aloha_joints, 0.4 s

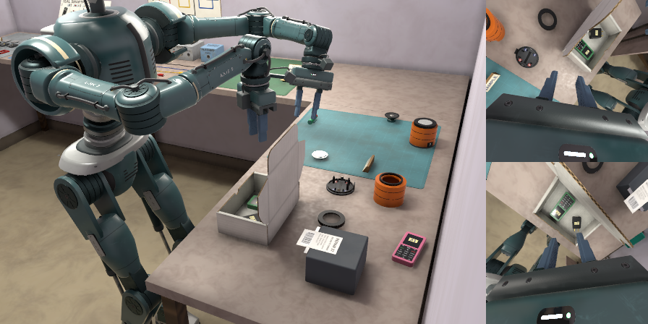R joints 87 10 -79 83 85 -100 16, 472 9 247, 1 -1 -100, 82 -57 1, 36. L joints 85 49 -83 85 107 -78 -27, 524 203 228, 1 -43 -90, -88 -44 20, 36. Torso joints 440. Base. Camera 924 -888 738, -42 76 -49, 89 46 -5
[1.491, 0.855, -1.450, 1.481, 1.872, -1.365, -0.471, 0.33, 1.517, 0.177, -1.372, 1.441, 1.481, -1.753, 0.282, 0.33, 0.440, 0.000, 0.000, 0.000]

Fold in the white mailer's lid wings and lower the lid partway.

[1.348, 0.797, -1.347, 1.393, 1.940, -1.268, -1.008, 0.33, 1.600, 0.226, -1.329, 1.225, 1.510, -1.814, -0.492, 0.33, 0.440, 0.000, 0.000, 0.000]
